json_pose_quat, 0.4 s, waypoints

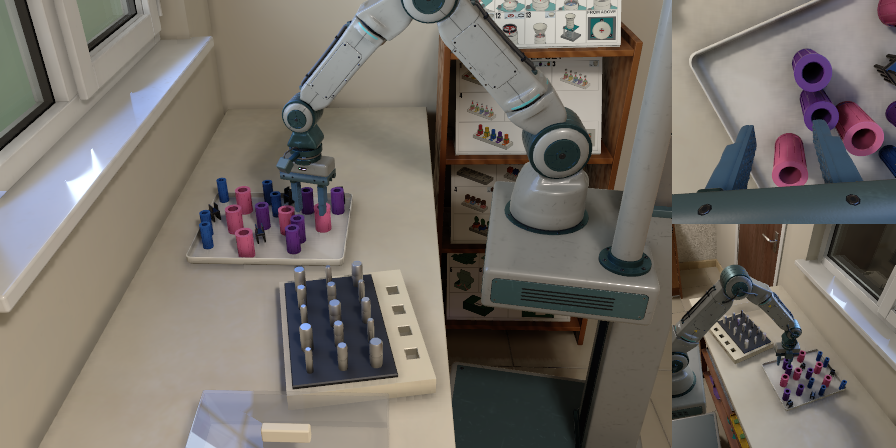R 555 34 97, -1 1 -100, 99 -13 -1, 46. Base. Camera 152 1232 841, 24 -81 -53, -97 -25 -5
{"arm": {"position": [0.555, 0.034, 0.097], "rotation": [0.004, -0.751, -0.660, 0.000], "gripper": 0.046}, "base": [0.000, 0.000, 0.000]}

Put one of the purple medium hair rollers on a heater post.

{"arm": {"position": [0.588, 0.032, 0.097], "rotation": [0.002, -0.611, -0.791, 0.000]}}
